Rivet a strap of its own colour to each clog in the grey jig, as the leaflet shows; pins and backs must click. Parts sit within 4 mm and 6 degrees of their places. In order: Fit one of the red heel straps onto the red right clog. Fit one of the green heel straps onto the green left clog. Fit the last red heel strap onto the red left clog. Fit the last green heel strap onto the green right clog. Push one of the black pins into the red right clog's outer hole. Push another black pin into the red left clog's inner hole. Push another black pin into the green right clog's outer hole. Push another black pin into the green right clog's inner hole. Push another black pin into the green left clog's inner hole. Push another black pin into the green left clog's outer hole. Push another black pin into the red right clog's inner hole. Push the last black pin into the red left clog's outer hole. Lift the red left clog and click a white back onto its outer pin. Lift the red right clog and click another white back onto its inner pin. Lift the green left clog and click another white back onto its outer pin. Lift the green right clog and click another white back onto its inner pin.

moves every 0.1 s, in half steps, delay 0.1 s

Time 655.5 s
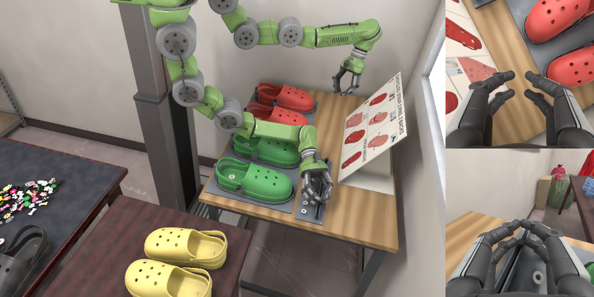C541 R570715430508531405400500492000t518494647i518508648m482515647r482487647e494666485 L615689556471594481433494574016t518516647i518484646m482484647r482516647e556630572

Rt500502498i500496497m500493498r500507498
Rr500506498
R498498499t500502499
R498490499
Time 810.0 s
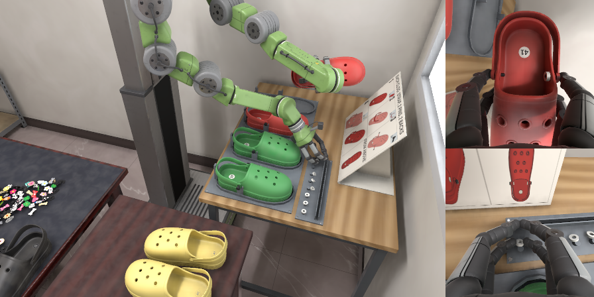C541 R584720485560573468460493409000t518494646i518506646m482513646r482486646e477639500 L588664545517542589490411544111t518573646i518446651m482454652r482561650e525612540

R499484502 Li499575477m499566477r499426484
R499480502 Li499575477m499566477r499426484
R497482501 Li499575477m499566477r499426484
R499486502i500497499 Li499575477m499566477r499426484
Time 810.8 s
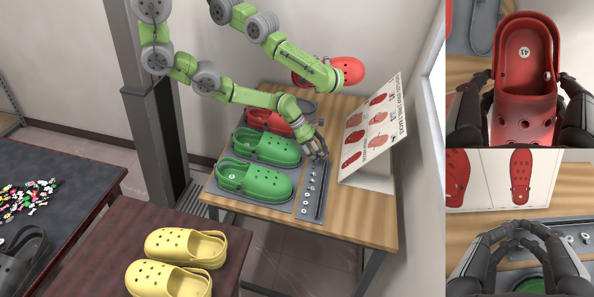C541 R584716486560573468460493409000t518494647i518507647m482507647r482491647e475638500 L588664545517542589490411544111t518573646i518446651m482454652r482561650e525612541

R497496501t500503499i500496499m500497499r500503499 Li499575477m499566477r499426484
Rt500505498i500492497m500494498r500506498 Li499575477m499566477r499426484
Ri500493497 Li499575477m499566477r499426484
Ri500493497r500505498 Li499575477m499566477r499426484
Li499575477m499566477r499426484
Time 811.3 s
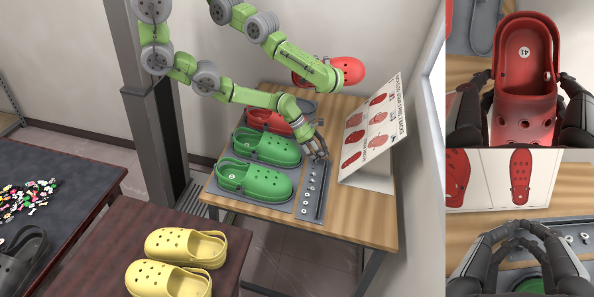C541 R584716486560573468460493409000t518495647i518507647m482505647r482493647e475638500 L588664545517542589490411544111t518573646i518446651m482454652r482561650e525612541

Rr500504498 Li499575477m499566477r499426484
Li499575477m499566477r499426484
Rt500504498i500494498 Li499575477m499566477r499426484
Lt501445503i499575477m499566477r499426484
Li499575477m499566477r499426484
Ri500494497r500505498 Li499575477m499566477r499426484
Rt500503498 Li499575477m499566477r499426484
Li499575477m499566477r499426484
Rm500495497 Li499575477m499566477r499426484
Rt500504498 Li499575477m499566477r499426484
Li499575477m499566477r499426484
Li499575477m499566477r499426484
Li499575477m499566477r499426484
Rt500503498 Li499575477m499566477r499426484
Li499575477m499566477r499426484
Ri500495497 Li499575477m499566477r499426484
Rm500496498 Lm499566477r499426484
Rt500500499i500499499m500499499r500502498 Lm499566477r499426484
Rt500492500i500507500m500507500r500494499 Lr499426484
Rt500486500i500514501m500513500r500488500 Lr499426484
Rm500513500
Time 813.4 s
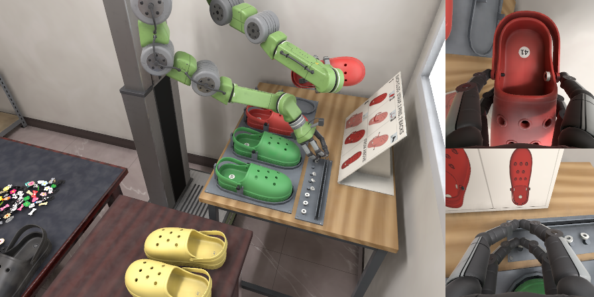C541 R584716486560573468460493409000t518492646i518507646m482507646r482492646e475638500 L588664545517542589490411544111t518573646i518446651m482454652r482561650e525612541

hold
Rt500498500
hold
Rt500501500i500500499
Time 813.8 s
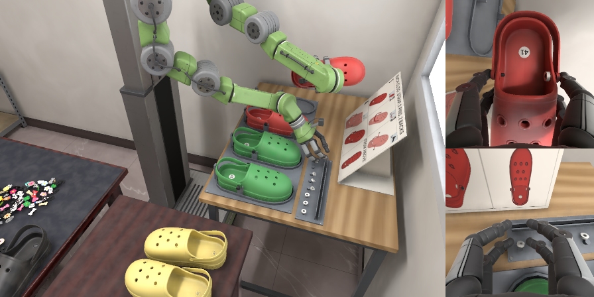C541 R584716486560573468460493409024t518480646i518520647m482519646r482481647e475638500 L588664545517542589490411544111t518573646i518446651m482454652r482561650e525612541

Ri500499499 Lt500446503
Rm500499500
Rt500501500i500499500r500501500
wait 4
R498502499503506499500
R497506498506510497500 Lr499426484
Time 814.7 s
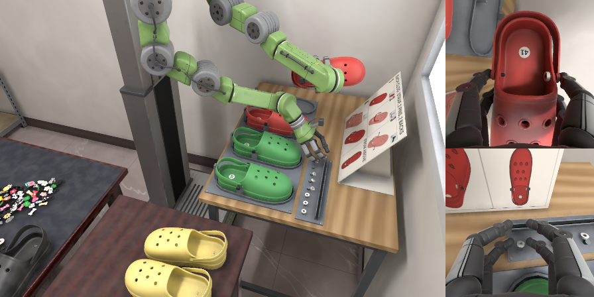C541 R584716485560573468459493409021t518481646i518519647m482519646r482482647e475638500 L588664545517542589490411544111t518573646i518446651m482454652r482561650e525612541

R495508497508512498500 Lr499426484
R495510497508512498500 Lr499426484
R498510499505510499500 Li499576476r499426484
R497512501 Lt501446503i499576476r499426484
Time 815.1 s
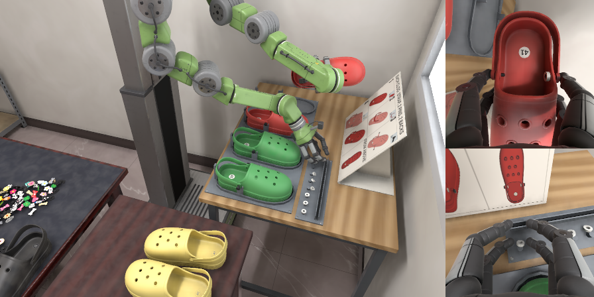C541 R583719485558574467452499413021t518481646i518519647m482519646r482482647e476639500 L588664545517542589490411544111t518573646i518446651m482454652r482561650e525612541

R497508501501502498500 Li499576476m499566477r499426484
R497504501 Li499576476m499566477r499426484
R497502501 Li499576476m499566477r499426484
Li499576476m499566477r499426484
